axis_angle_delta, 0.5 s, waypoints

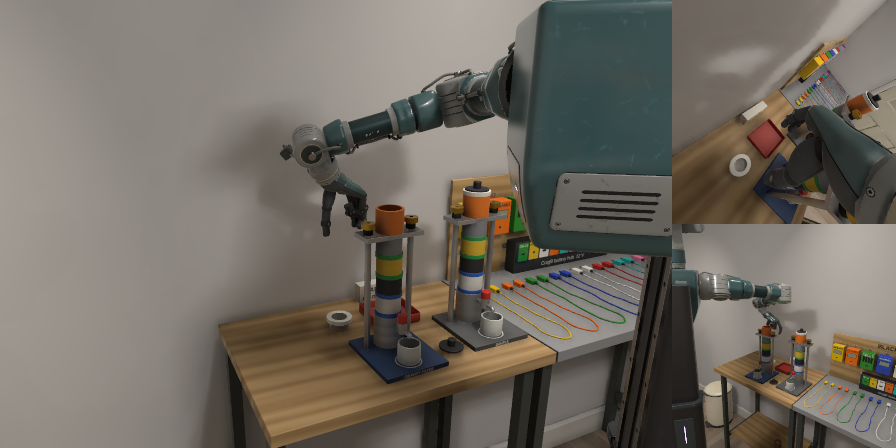R 415 -512 252, 0 1 -100, -57 -82 -1, 78, tips 15 0 125, 23 93 126, 6 93 126, -10 40 66, -21 39 60. Base. Camera 169 578 595, 22 -93 -29, -97 -23 -1

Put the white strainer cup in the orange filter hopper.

position: 0.5 0.9 -20.0; rotation: -0.08 -0.86 0.50 0.2; gripper: 7.9; thumb: 0.0 -0.1 0.0; index: 0.0 0.0 0.0; middle: 0.0 0.0 0.0; ring: 0.0 -0.1 -0.1; little: 0.0 0.0 0.0
base: 0.0 0.0 0.0
